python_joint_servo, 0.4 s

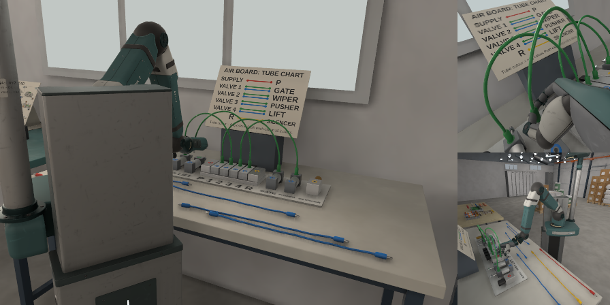R joints 54 40 126 -55 73, 434 -460 105, 87 -22 -44, -25 -97 0, 0, tips 18 36 105, 18 57 107, 6 45 63. Torso joints 648. Base. Camera -801 168 502, 80 -52 -29, -53 -84 4
arm.servo_j([0.951, 0.696, 2.193, -0.960, 1.279])
arm.gripper.move(0.000)
arm.move_thumb(0.018, 0.036, 0.105)
arm.move_index(0.018, 0.057, 0.107)
arm.move_middle(0.006, 0.045, 0.063)
torso.move(0.648)
base.move(0.000, 0.000, 0.000)

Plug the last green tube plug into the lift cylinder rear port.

arm.servo_j([0.948, 0.798, 2.021, -0.890, 1.279])
arm.move_thumb(0.020, 0.050, 0.098)
arm.move_index(0.022, 0.041, 0.096)
